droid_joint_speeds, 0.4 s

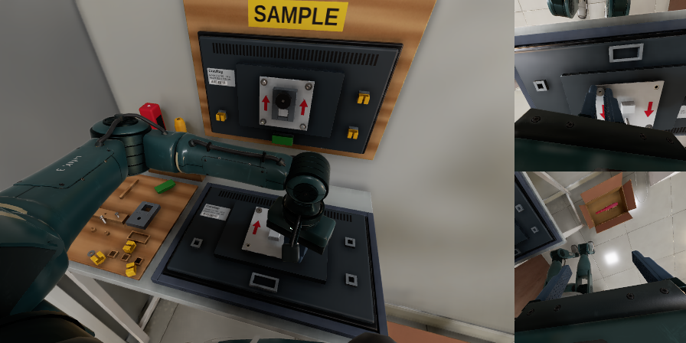R joints 106 79 -74 126 -67 114 -127, 305 -325 317, 0 0 -100, 0 -100 0, 110. L joints 75 30 -89 111 76 -88 73, 381 73 76, -1 0 -100, 15 99 0, 15. Torso joints 396. Base. Head 24 41. Camera 106 34 532, 69 31 -66, 41 -91 0

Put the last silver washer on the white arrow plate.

[0.00, 0.00, 0.00, 0.00, 0.00, 0.00, 0.00, 0.00, 0.01, 0.00, 0.01, 0.00, 0.01, -0.01, 0.00, 0.80, 0.000, 0.000, 0.000, 0.000, 0.00, 0.00]
